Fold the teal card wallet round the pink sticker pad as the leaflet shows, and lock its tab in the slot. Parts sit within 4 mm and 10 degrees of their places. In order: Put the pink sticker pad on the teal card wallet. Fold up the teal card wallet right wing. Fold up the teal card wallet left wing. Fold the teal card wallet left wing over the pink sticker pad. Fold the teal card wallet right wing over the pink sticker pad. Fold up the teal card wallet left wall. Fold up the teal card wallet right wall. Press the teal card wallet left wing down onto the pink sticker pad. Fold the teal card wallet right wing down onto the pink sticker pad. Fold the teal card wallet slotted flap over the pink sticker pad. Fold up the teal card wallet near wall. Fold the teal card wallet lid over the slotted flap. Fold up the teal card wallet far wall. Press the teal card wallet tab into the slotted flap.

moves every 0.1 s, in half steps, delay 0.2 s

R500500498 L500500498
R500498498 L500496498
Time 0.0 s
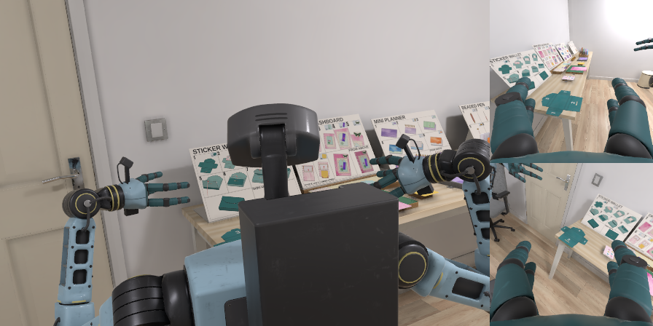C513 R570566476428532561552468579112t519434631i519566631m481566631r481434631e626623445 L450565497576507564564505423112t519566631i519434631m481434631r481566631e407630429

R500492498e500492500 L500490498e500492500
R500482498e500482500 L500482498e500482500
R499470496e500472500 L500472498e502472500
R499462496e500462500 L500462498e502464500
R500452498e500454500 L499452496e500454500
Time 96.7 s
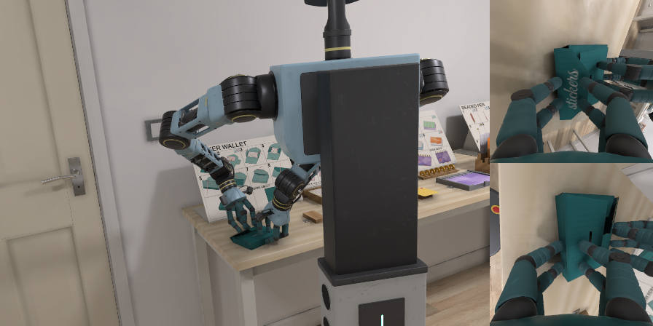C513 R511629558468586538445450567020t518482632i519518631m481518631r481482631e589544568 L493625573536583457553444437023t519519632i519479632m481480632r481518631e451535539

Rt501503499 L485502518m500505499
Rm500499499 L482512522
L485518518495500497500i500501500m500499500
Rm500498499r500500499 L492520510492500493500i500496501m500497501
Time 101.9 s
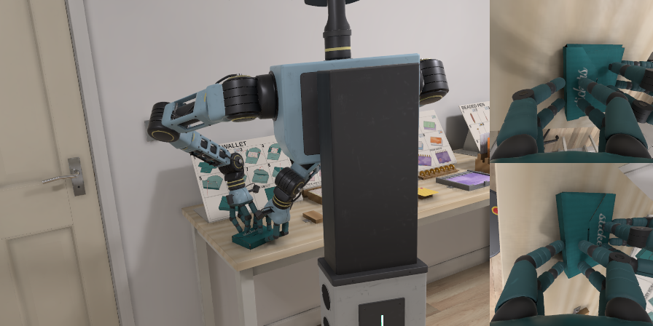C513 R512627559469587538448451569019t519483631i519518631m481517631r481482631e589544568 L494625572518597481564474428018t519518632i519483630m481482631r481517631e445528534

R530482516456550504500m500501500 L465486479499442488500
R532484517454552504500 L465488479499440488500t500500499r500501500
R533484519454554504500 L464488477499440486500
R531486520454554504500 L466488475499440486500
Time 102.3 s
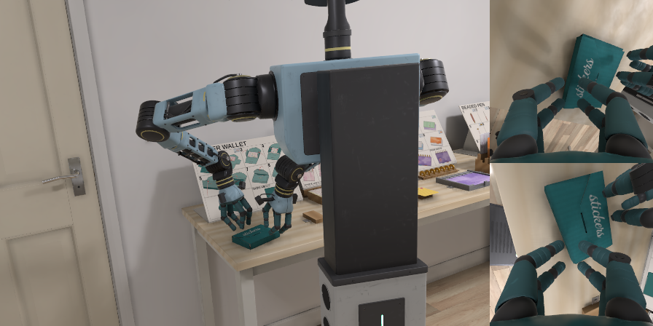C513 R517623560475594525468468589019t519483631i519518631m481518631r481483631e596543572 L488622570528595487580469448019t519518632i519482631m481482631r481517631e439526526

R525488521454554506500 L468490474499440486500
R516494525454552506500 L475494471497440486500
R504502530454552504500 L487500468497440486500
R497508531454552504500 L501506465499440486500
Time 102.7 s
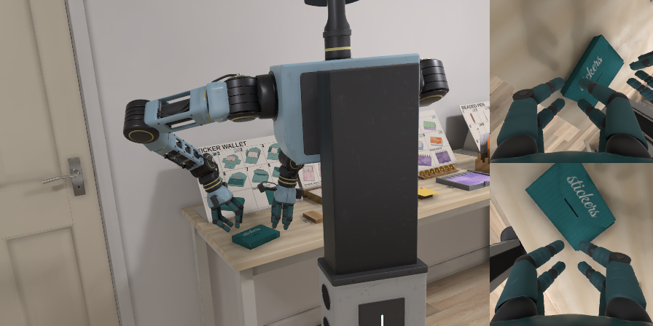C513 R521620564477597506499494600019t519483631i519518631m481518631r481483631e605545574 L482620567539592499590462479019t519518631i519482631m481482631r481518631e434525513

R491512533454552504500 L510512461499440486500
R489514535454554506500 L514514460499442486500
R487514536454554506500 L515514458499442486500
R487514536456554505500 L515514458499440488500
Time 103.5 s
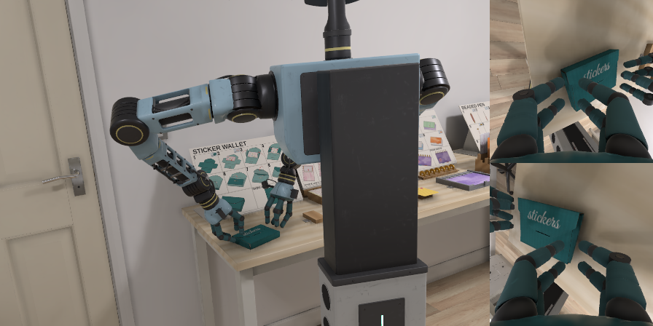C513 R518624574465589471555545571019t519483631i519518631m481518631r481483631e607552569 L484624555543586527576449541019t519518631i519482631m481482631r481518631e432522495

L509504486499482494500
L507500492500492498500
hold
R502498500
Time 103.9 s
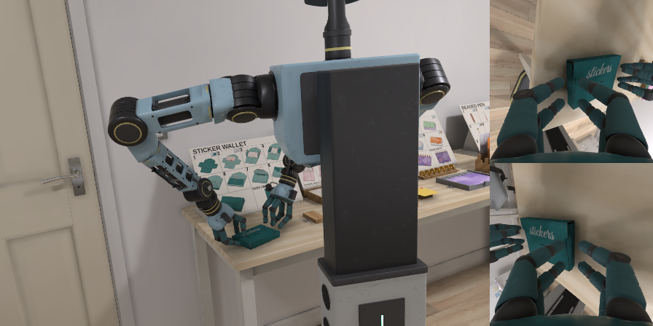C513 R516626577459584465564554554019t519483631i519518631m481518631r481483631e606555567 L485625551542584535564445554019t519518631i519482631m481482631r481518631e432522492

hold
hold
R495504497 L507504505
R488510492 L510510510
R485510489 L513510513
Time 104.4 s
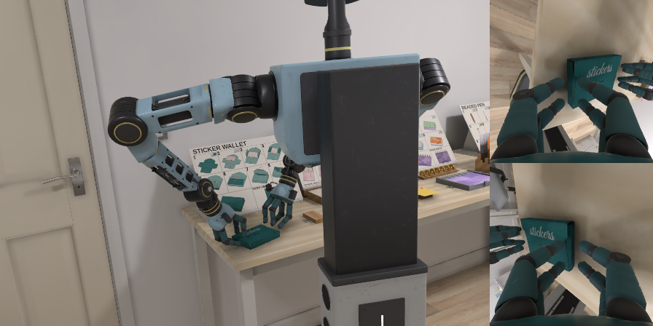C513 R516626577458584465564554554019t519483631i519518631m481518631r481483631e606555567 L485625551542584535564446554019t519518631i519482631m481482631r481518631e432522492

R485508487 L515506513
R487502488 L514502509
R492500490 L514500507
R494498491 L511500506
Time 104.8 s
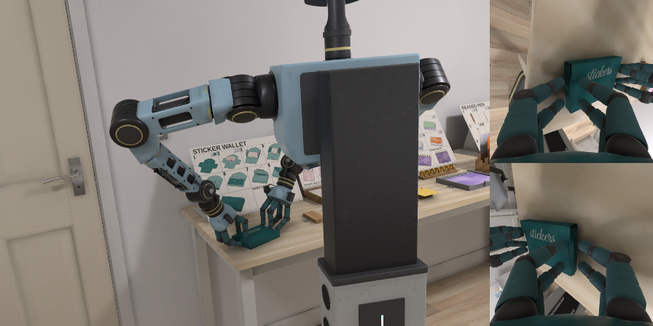C513 R514627576459584465564554554019t519483631i519518631m481518631r481483631e603555566 L487627553542584535564445554019t519518631i519482631m481482631r481518631e432523495

R496498493 L511500504
hold
hold
R504498501 L499498496
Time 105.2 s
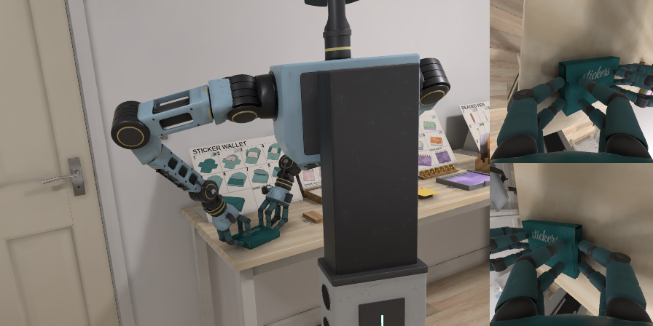C513 R512627575459584465564554554019t519483631i519518631m481518631r481483631e602556566 L489627555542584535564446554019t519518631i519482631m481482631r481518631e432524497

R511496506 L494496491
R517492511 L487492487
R521490514 L484490483
R517490511 L489490486
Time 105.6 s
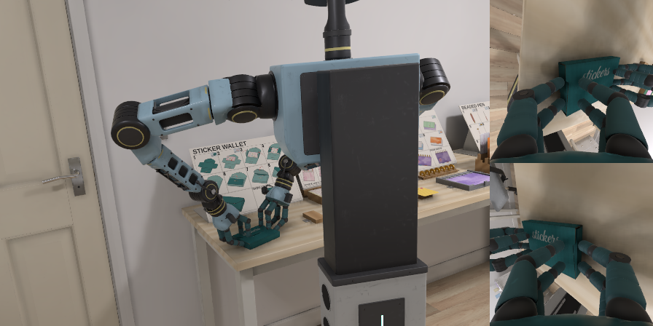C513 R513627575459584465564554554019t519483631i519518631m481518631r481483631e602556566 L488627554542584535564446554019t519518631i519482631m481482631r481518631e432524496

hold
hold
hold
hold
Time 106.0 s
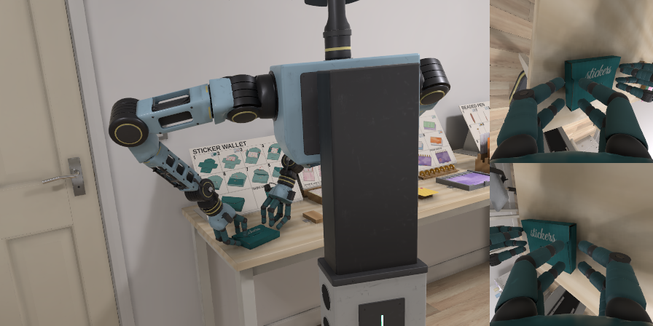C513 R515626577458584465564554554019t519483631i519518631m481518631r481483631e604555567 L486626552542584535564446554019t519518631i519482631m481482631r481518631e432522493

R515482503t500488500i500512501m500512500r500488500 L493482487t500513500i500488500m500488500r500512500
R526464509t500479500i500520501m500520500r500479500 L485464477t500520500i500480500m500480500r500520500
R540442514 L480442465t500518500
R546428513 L483428459
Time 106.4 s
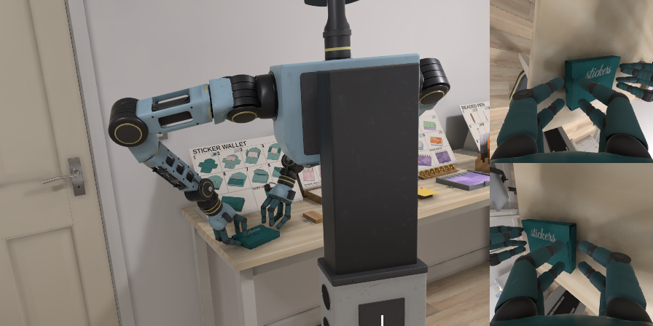C513 R515625577459584465564554554023t519480631i519520631m481520631r481481631e605555567 L486625552542584535564446554024t519520631i519480631m481480631r481520631e432522492

R548420512 L484420454e521456399
R547418510498500500500 L484420456
R541428509 L488428462
R534444507 L491444469
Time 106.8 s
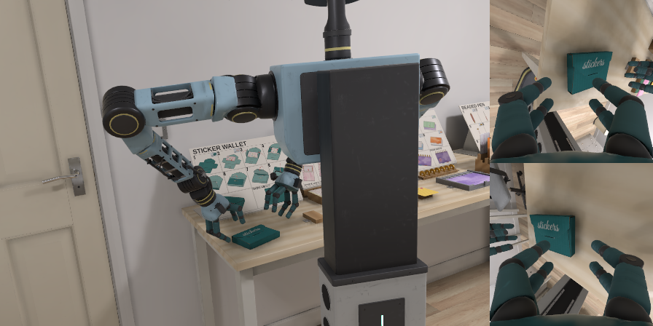C513 R522614580458584466564554554059t519462631i519537632m481537631r481463631e615551571 L481614546541584535564446554058t519538631i519463631m481463631r481537631e433514479

R522464505 L496464480
hold
hold
hold
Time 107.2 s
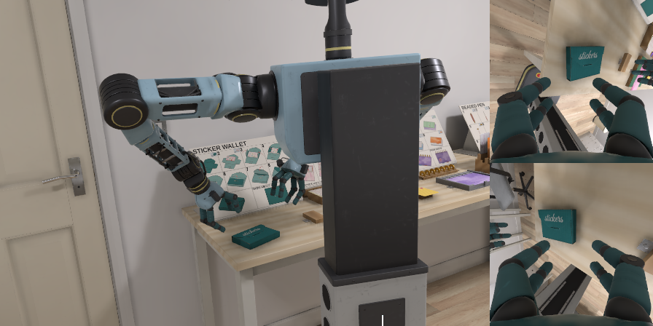C513 R528604581458584465564554554059t519462631i519537632m481538631r481462631e622547573 L479604540541584535564446554059t519538631i519463631m481463631r481538631e439508466

hold
hold
hold
hold
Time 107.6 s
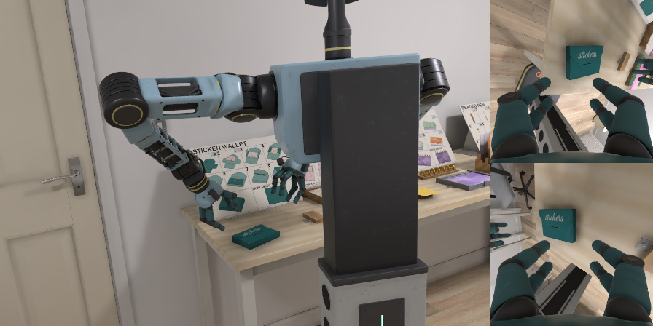C513 R528604582458584465564555554059t519462631i519537632m481538631r481462631e622547573 L479603540542584535564446554059t519538631i519463631m481463631r481538631e439508465

hold
hold
hold
hold
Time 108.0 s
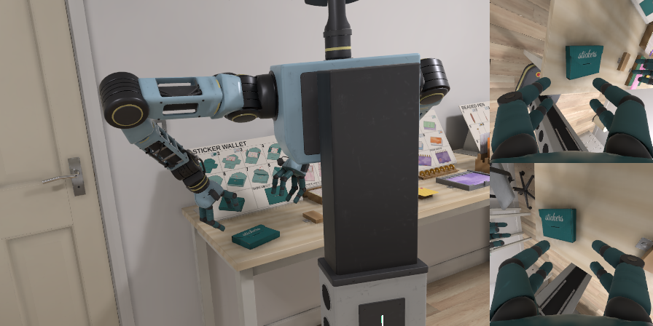C513 R528604582458584465564555554059t519462631i519537632m481538631r481462631e622547573 L479603540542584535564446554059t519538631i519463631m481463631r481538631e439508465

hold
hold
hold
hold
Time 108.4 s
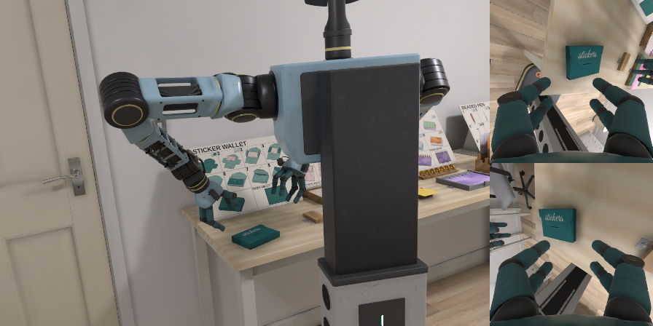C513 R528604582458584465564555554059t519462631i519537632m481538631r481462631e622547573 L479603540542584535564446554059t519538631i519463631m481463631r481538631e439508465

done
